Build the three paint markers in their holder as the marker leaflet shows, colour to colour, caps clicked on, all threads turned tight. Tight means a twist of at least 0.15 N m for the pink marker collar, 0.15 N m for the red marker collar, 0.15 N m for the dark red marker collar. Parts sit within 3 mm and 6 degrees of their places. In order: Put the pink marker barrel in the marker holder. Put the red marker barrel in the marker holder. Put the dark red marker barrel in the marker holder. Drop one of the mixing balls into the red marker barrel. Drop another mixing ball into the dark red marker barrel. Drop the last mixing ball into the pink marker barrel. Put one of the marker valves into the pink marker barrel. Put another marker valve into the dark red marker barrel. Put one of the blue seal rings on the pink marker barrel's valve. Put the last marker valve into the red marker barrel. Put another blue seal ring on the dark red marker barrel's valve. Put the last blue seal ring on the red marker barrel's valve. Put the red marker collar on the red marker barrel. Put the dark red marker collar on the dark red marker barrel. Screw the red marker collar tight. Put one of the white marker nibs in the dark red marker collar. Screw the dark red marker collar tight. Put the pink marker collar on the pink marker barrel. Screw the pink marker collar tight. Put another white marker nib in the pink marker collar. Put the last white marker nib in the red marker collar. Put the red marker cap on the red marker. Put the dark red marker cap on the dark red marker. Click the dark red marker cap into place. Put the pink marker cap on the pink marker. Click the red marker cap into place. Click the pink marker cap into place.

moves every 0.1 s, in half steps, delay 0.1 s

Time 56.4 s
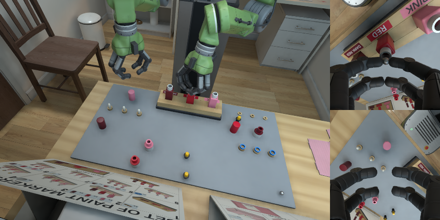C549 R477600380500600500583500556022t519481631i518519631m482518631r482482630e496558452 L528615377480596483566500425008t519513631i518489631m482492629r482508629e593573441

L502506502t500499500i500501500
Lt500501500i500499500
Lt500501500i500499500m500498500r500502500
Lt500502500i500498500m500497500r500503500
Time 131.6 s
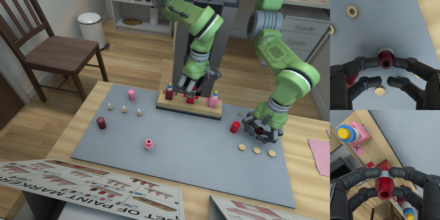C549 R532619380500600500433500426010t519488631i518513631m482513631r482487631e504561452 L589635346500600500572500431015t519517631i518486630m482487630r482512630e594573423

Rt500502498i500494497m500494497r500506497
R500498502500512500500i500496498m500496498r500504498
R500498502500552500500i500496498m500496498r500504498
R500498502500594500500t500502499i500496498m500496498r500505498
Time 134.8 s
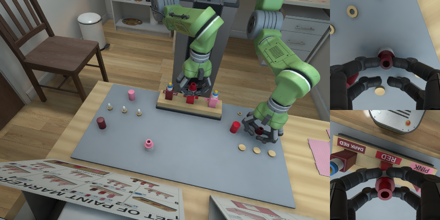C549 R532619380500600501599500515005t518489630i518510631m482510630r482492630e504572451 L589636346500600500572500431015t519517631i518486630m482487630r482512630e594573423

R498498502498502500500t500498501i500502500m500502500r500496501
R498498502498496500500t500494501i500507500m500507500r500491501
R498498502500490500500t500491501i500510500m500510500r500488500
R500498502500486500500t500492501i500511500m500510500r500487501
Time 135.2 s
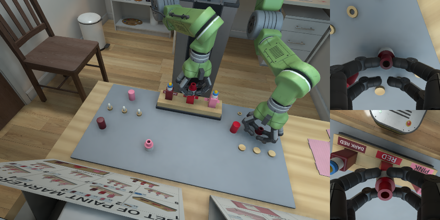C549 R532620380500600500598500518010t518485631i518511630m482513630r482491629e504572451 L590636346500600500572500431015t519517631i518486630m482487630r482512630e594573423

R500498502500484500500t500496499i500508500m500506500r500491500
R499498504500482500500t500499499i500503500m500502500r500497500
R500494502500486500500
R500486502500490500500 L500494502
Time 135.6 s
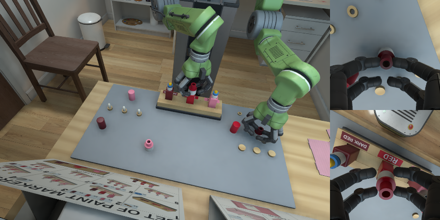C549 R532619381500600501596500529025t518480630i518521630m482521630r482479630e504571451 L589635346500600500572500431015t519517631i518486630m482487630r482512630e594573423

R500470502 L500474502
R500454502t500502500i500497500m500497500r500503500 L495454503500496500500
R500442502t500503499i500497499m500497499r500502499 L479440512500484500500
R496438501t500505499i500494498m500494498r500505498 L456434523500468500500
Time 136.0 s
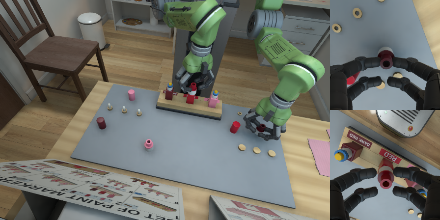C549 R532612380500600500595500532023t518481630i518520630m482520630r482480630e505570450 L589630346500600500574500432015t519517631i518486630m482487630r482512630e594573423

R478452499t501500500i500499500m500499500r500501500 L428430537500446500500
R454472496498504498500t500501500i500497499m500497499r500503499 L408430547500430500500
R422498493498508498500t500498501i500502501m500502501r500499501 L396436553502420500500
R396516489496510499500i500501501r500499501 L394440554502418500500
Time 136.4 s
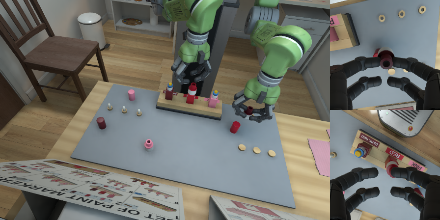C549 R526604379501600500595499531018t518483630i518516629m482516629r482483629e504566449 L574616354500600499594499467015t519517631i518486630m482487630r482512630e592572427

R384532486496510501500 L392440554502418500500
R382536486496512501500m500501501 L392440554502418500500
R382538486496512501500 L394440552502416502500
R380538486496512501500 L394442554503416503500
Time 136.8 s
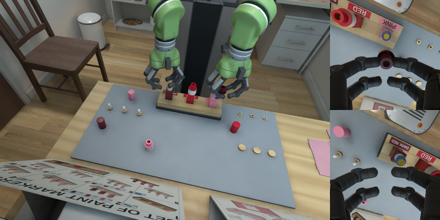C549 R502610376501600497597499523020t518482630i518518630m482518630r482482630e500569452 L552603365501600500597499524015t519517631i518486630m482487630r482512630e587569428

R380538486496512501500 L393442556503416503500
R382538486496512501500 L393444556502416502500
R382538486496512501500 L393456556502416502500
R382540486496512501500 L398474553502420502500e456472494
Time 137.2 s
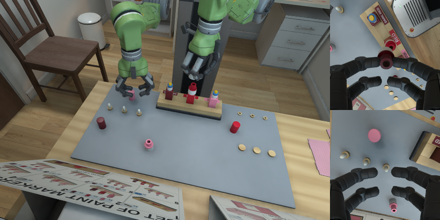C549 R478618373502600495599499515020t518482630i518518630m482518631r482482630e496571450 L530592375500600500567500574015t519517631i518486630m482487630r482512630e581559428

R389542485496510501500e471496475 L421508542502438502500e467494499
R402544488495508503500e483496486 L451540526500460502500e481520502
R436542492495506503500 L479552514500482502500
R470536495498504502500 L497548505
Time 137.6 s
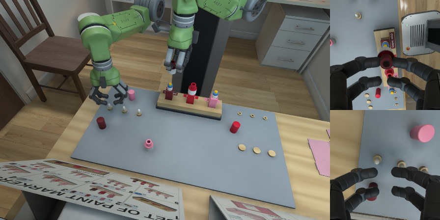C549 R456628371502600492600499508020t518482630i518518630m482518631r482482630e490570445 L516596383500600500534500594015t519517631i518486630m482487630r482512630e574557427

R492520498 L504526501
L504510501
hold
hold
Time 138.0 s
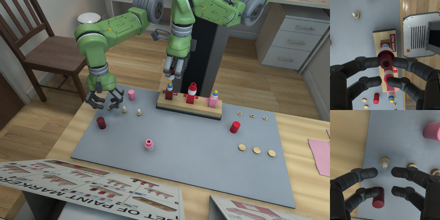C549 R453631370501600492600499507020t518482630i518518630m482518631r482482630e488571444 L515601383499600501534500594015t519517631i518486630m482487630r482512630e574561428

hold
hold
R504498501
L504498501
R504496501
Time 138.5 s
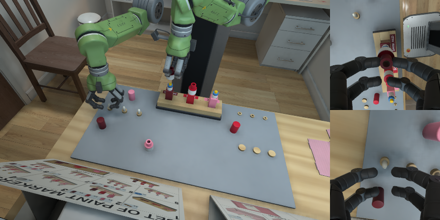C549 R454631370501600492600499507020t518482630i518518630m482518631r482482630e488571444 L515601383499600500534500594015t519517631i518486630m482487630r482512630e574561428

hold
hold
L502502500
L502516500500500498500
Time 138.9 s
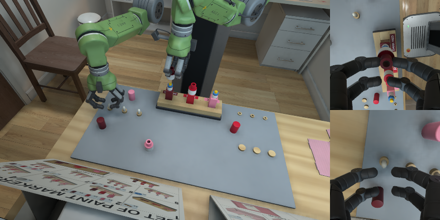C549 R454631370501600492600499507020t518482630i518518630m482518631r482482630e488571444 L516600383499600500534500594015t519517631i518486630m482487630r482512630e574561428

L504532501503500497500
L504544501
R502502500 L502544500
R500518500500500502500 L502536500
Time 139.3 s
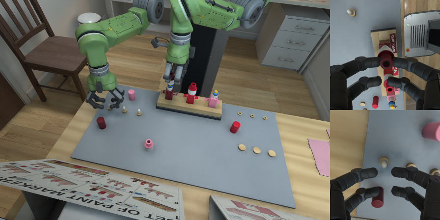C549 R454631370501600492600499507020t518482630i518518630m482518631r482482630e488571444 L516607383501600502534498594015t519517631i518486630m482487630r482512630e574563428

R500534498t500503500i500497500m500497500r500502500 L502522502
R502536500500502502500t500505500i500495500m500495500r500504500 L502510502
R502526500t500505500m500495500r500505500
R502514502t500504500i500495500m500495500r500505500
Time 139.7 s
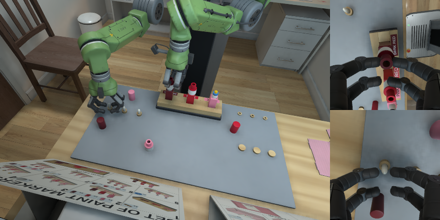C549 R454638370500600492600500506014t518485630i518515630m482515631r482484630e488572444 L516612383500600502534498594015t519517631i518486630m482487630r482512630e575566428

Rt500503500i500496500m500495500r500505500
Rt500503500
Rt500499499i500499499m500499499r500501499
R502498500i500498499m500500499
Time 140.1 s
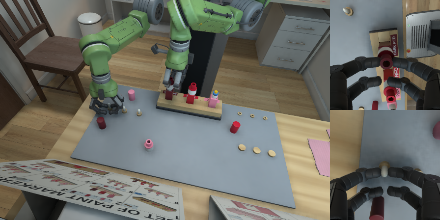C549 R453639370500600492600501506007t518488631i518512631m482510631r482489630e489572444 L516612383500600502534498594015t519517631i518486630m482487630r482512630e575566428

Rt500501499i500496498m500498499r500502499
Ri500497500
hold
hold
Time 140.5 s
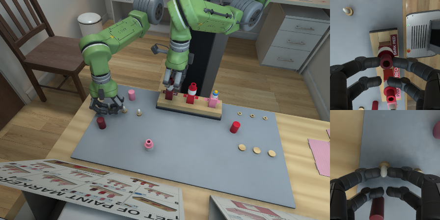C549 R453639370500600492600501506007t518487630i518510631m482509630r482491629e489572444 L516612383500600502534498594015t519517631i518486630m482487630r482512630e575566428

Ri500498499 L502502500
L502504500500508500500
L497504495498548500500
L492502490498594500500
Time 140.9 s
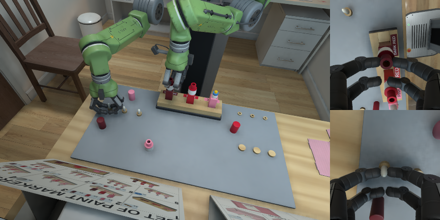C549 R454639370500600492600501506007t518488630i518510631m482508629r482491629e489572444 L516613383501600502538498592015t519517631i518486630m482487630r482512630e575566428

L489500487500620500500
L486500491500624500500
L483500494500626502500
L482498500500626502500
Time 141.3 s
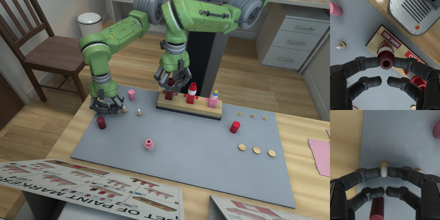C549 R453639370500600492600501506007t518488630i518510631m482508629r482491629e489572444 L513613380502600500594498535015t519517631i518486630m482487630r482512630e572563426

L483498504500626500500
Re500502498 L484500509500624500500e494478501
L487500511500626502500
L490500516500626502500
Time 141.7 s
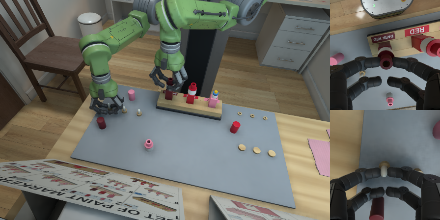C549 R453639370500600492600501506007t518488630i518510631m482508629r482491629e489572444 L509613381501600500586499449015t519517631i518486630m482487630r482512630e570560426

L494500519500626502500
L496498520500626502500
L500500520498624500500
L503500521498624500500
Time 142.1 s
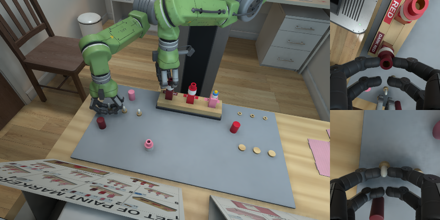C549 R453639370500600492600501506007t518488630i518510631m482508629r482491629e489572444 L507613384500600499514499401015t519517631i518486630m482487630r482512630e571557428

L510500521500626500500
L513500517502626500500
Re500502498 L517500514500626502500e516482510
L518498510500626502500
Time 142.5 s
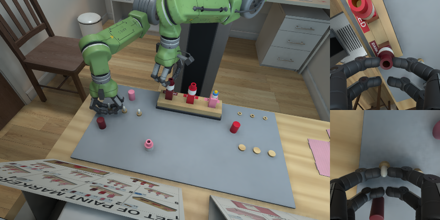C549 R454639370500600492600501506007t518488630i518510631m482508629r482491629e489572444 L508613388499600500432499427015t519517631i518486630m482487630r482512630e573555430

L521500507500626500500
L521500505500624500500
L520500500500626500500
L521500497500626500500
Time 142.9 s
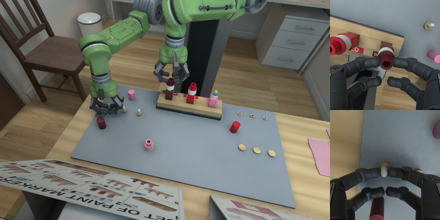C549 R453639370500600492600501506007t518488630i518510631m482508629r482491629e489573444 L512613389499600501400499506015t519517631i518486630m482487630r482512630e577552432

L519500490500626500500
L515500487500626502500i500501500
L514500485500628500500t500499500
L509498486500610500500t500501500i500499500
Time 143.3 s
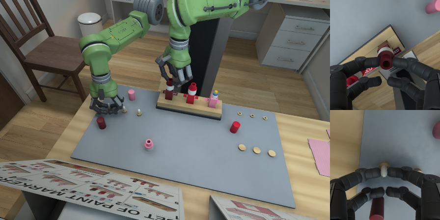C549 R454639370500600492600501506007t518488630i518510631m482508629r482491629e489573444 L515613387499600502443498582015t519517631i518486630m482487630r482512630e578549432

L503494497500526500500t500502500m500498500r500502500
L498492510500436500500t500502500i500498500m500497500r500503500
L494494519500386500500t500503500i500497500m500496500r500504500
L490498518500374500500t500505500i500494500m500493500r500508500
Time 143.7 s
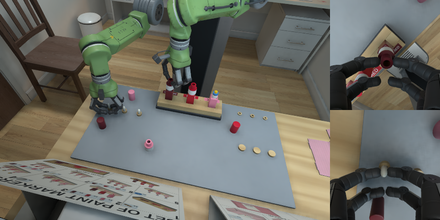C549 R453639370500600492600501506007t518488630i518510631m482508629r482491629e489573444 L516612387500600502444498583018t519519631i518485631m482485630r482514630e578548431

L485506511500374500500
L483512502500374500500t500501500m500495500
L484516497500374498500i500498500r500503500
L487516493500374498500
